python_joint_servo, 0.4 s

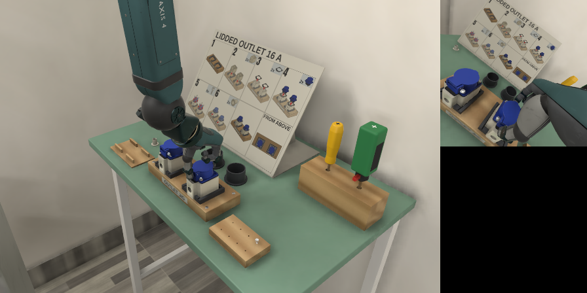R joints 66 62 113 -32 12, 284 -456 94, 13 3 -99, 24 -97 0, 32, tips 15 13 124, 15 77 126, 6 44 68. Torso joints 838. Base. Camera -371 -174 608, 75 -38 -54, -44 -90 1
arm.servo_j([1.157, 1.081, 1.964, -0.562, 0.217])
arm.gripper.move(0.032)
arm.move_thumb(0.015, 0.013, 0.124)
arm.move_index(0.015, 0.077, 0.126)
arm.move_middle(0.006, 0.044, 0.068)
torso.move(0.838)
base.move(0.000, 0.000, 0.000)

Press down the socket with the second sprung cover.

arm.servo_j([1.157, 1.080, 1.974, -0.573, 0.235])
arm.gripper.move(0.017)
arm.move_thumb(0.015, 0.018, 0.124)
arm.move_index(0.015, 0.073, 0.125)
arm.move_middle(0.006, 0.044, 0.069)
